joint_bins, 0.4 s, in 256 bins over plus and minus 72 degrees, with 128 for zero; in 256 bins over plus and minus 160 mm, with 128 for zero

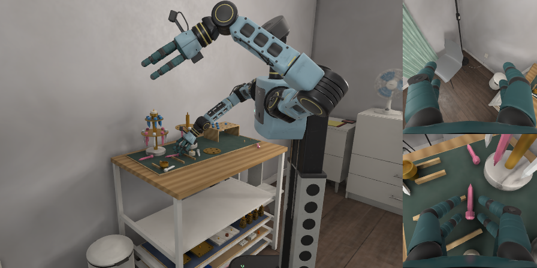R joints 31 80 -67 103 46 -15 121, 508 -373 46, 68 20 -71, 28 -96 0, 29, tips 18 -23 131, 19 23 131, -19 22 131, -19 -23 131. L joints 26 105 14 105 -81 70 -70, 484 428 567, 84 0 -54, 0 -100 0, 112, tips 19 66 131, 19 -66 131, -19 -66 131, -19 66 131. Torso joints 737. Base. Camera 357 1202 606, 1 -96 -28, -100 -1 0

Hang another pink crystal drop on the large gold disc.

129 127 127 127 127 128 129 64 128 130 128 128 126 128 128 126 128 128 130 128 128 128 128 128 128 128 128 255 128 128 128 128 128 128 128 128 128 128 128 128 128 128 128 128
